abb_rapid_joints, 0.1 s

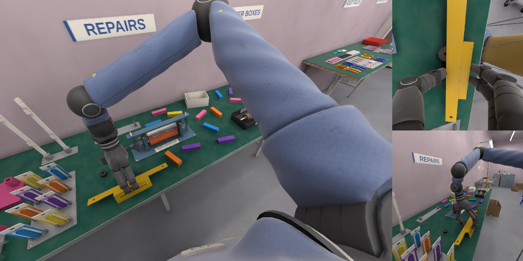R joints 106 7 -110 115 -64 27 7, 486 116 796, -34 -5 -94, -93 -16 34, 46, tips 0 -35 176, 15 34 177, -15 34 178. Torso joints 553. Base. Camera 132 -32 1371, 66 -26 -71, -36 -93 0
MoveAbsJ [106.1,6.9,-110.4,114.6,-64.3,26.6,7.0], vmax, fine, tool0;
g_MoveTo 46.3;
Set_thumb [0.0,-34.7,175.8];
Set_index [15.2,34.2,177.5];
Set_middle [-15.2,33.9,177.9];
Set_torso [553.1];
Set_base [0.0,0.0,0.0];

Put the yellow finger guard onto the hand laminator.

g_MoveTo 31.3;
Set_thumb [0.0,-12.0,169.0];
Set_index [15.2,16.2,173.5];
Set_middle [-15.2,14.9,172.9];
